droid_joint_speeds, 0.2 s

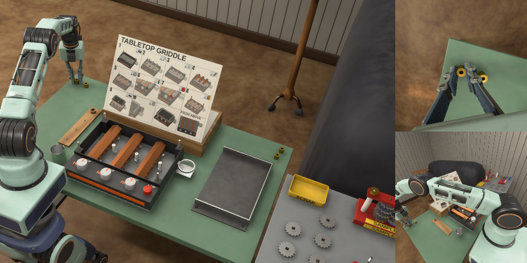R joints -20 70 1 46 -2 63 -7, 669 232 23, 1 0 -100, 46 -89 1, 18. Torso joints 404. Base. Camera -608 -727 1241, 69 20 -70, 35 -93 8

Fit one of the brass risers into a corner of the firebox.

[0.00, 0.00, 0.00, 0.00, 0.00, 0.00, 0.00, 0.90, 0.000, 0.000, 0.000, 0.00]
